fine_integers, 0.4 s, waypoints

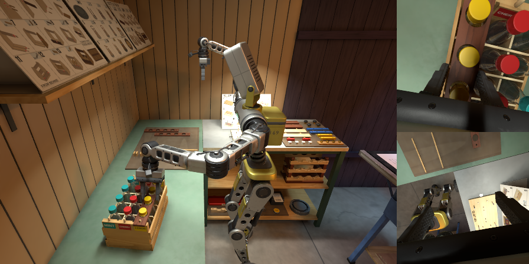R 301 -355 506, 0 0 -100, 0 -100 0, 110. L 520 390 161, 3 30 -95, 100 -8 0, 51. Base. Camera 298 1092 826, 2 -89 -45, -100 -2 0
30082,-35513,50571,31401,9,-6,11000,51984,39003,16071,-21458,-19802,-3312,5089,0,0,0

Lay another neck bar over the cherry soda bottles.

30081,-35516,50578,31399,8,-7,11000,52835,38699,21044,-21539,-19519,-3497,5089,-2,-1,-2
